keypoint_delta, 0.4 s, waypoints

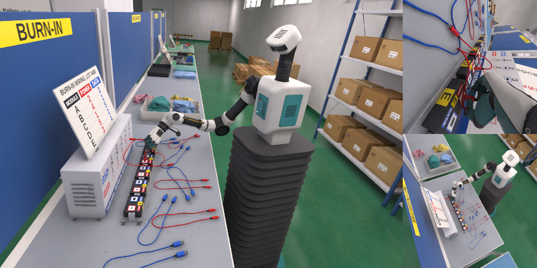R -263 717 1213, -71 71 -4, 6 0 -100, 0, tips 16 36 106, 18 56 109, 7 45 63, -10 42 56, -22 41 51. Base. Camera 1619, 3 44 90, 100 -8 0

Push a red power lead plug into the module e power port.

R500496500t502513493i503486491m500501499r500502499l500501499 B500500500
